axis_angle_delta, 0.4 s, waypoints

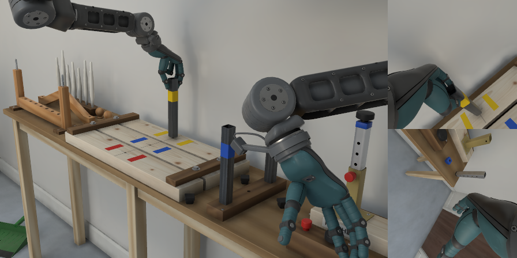R -235 -244 197, -76 -10 -64, 45 -79 -41, 96, tips 15 -12 123, 21 106 124, 4 106 125, -13 107 122. L 541 235 221, -2 0 -100, -78 63 1, 10, tips 19 -34 123, 22 -68 125, 5 -50 121, -10 -42 56. Base. Camera -816 -217 565, 91 25 -33, 27 -96 1

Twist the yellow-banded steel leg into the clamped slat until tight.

right position: 0.0 -0.1 0.0; rotation: -0.97 -0.13 0.20 0.1; thumb: 0.0 0.0 0.0; index: 0.0 0.0 0.0
left position: 0.4 -0.6 -0.1; rotation: -0.01 0.00 -1.00 39.1; gripper: 0.0; thumb: 0.0 -4.2 -2.6; index: -0.3 3.2 -1.4; middle: 0.1 0.1 0.0; ring: 0.0 -0.1 0.0
base: 0.0 0.0 0.0
